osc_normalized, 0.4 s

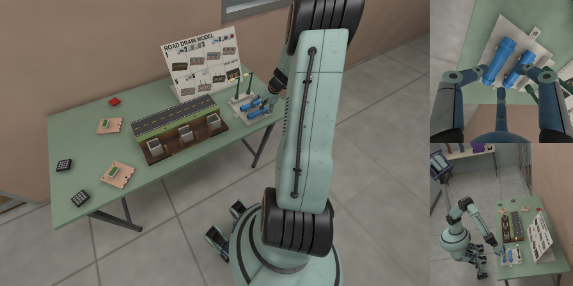R 333 -439 73, 30 -7 -95, 92 -23 31, 52, tips 0 -34 146, 29 17 147, -30 17 147. Base. Camera 27 162 704, 40 -37 -84, -68 -73 0

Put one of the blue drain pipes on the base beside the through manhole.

[0.032, -0.004, -0.147, 0.000, 0.000, 0.014, 0.26, 0.000, 0.000, 0.000, 0.000, 0.000, 0.000, 0.000, 0.000, 0.000, 0.000, 0.000, 0.000]
